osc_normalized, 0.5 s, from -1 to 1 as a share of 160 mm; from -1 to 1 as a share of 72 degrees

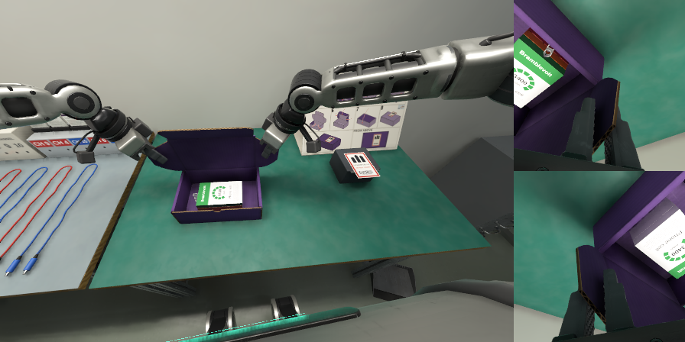R 474 -100 170, 24 26 -94, -75 66 -1, 11. L 502 205 169, 18 -30 -94, 86 52 0, 11. Base. Head -9 50. Camera 116 -12 521, 64 -10 -77, -15 -99 0

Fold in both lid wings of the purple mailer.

[-0.086, 0.153, -0.006, -0.001, -0.003, -0.491, 0.94, -0.115, -0.136, 0.000, 0.001, -0.004, 0.489, 0.93, 0.000, 0.000, 0.000, 0.000, 0.000]
